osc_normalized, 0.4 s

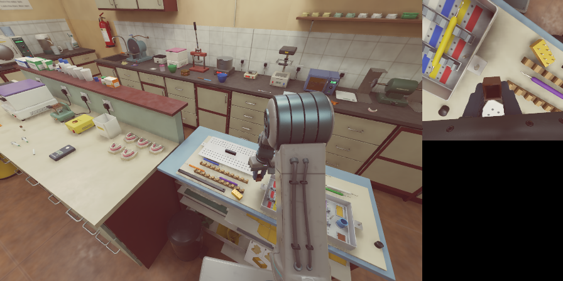R 526 32 94, 0 0 -100, -32 95 0, 25. Base. Camera 7 166 724, 75 14 -64, 18 -98 0

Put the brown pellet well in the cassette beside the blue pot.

[-0.243, -0.450, 0.045, 0.000, -0.002, -0.210, 1.00, 0.000, 0.000, 0.000]
